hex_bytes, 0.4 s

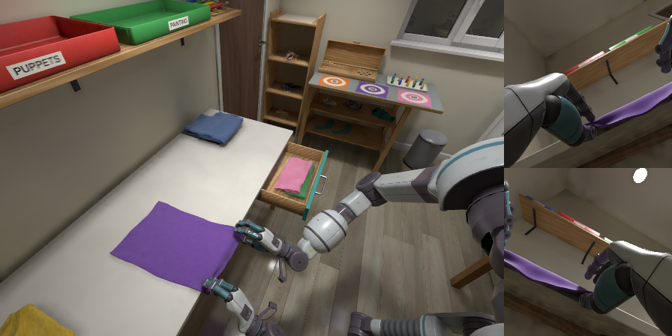R -17 850 513, -94 17 30, -15 -99 8, 34, tips 22 42 154, 30 96 155, 5 97 154. L -105 848 316, -85 17 51, 16 98 -6, 21, tips 21 -42 154, 30 -70 155, 6 -95 155. Base. Camera 1649, 3 68 73, 100 -4 0

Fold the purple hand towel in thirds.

801811808800800800C038028288008008008008008008008097F97FE800800800FB58017C980380184D7FB800800800800800800
